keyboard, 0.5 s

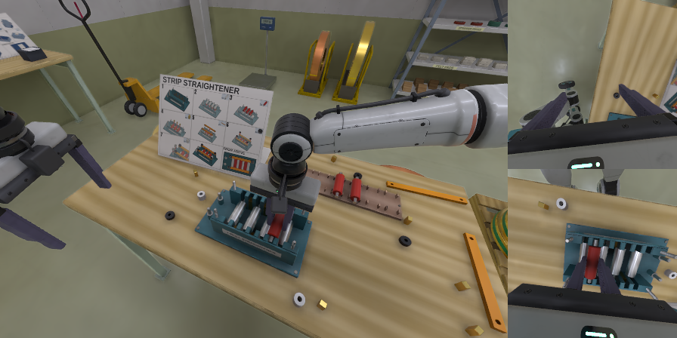R 60 442 246, 0 100 0, -92 0 40, 28. L -348 339 216, 0 100 0, 9 0 100, 128. Base. Camera 518, 0 72 70, 100 0 0

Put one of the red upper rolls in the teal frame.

R> f9 j1 z15
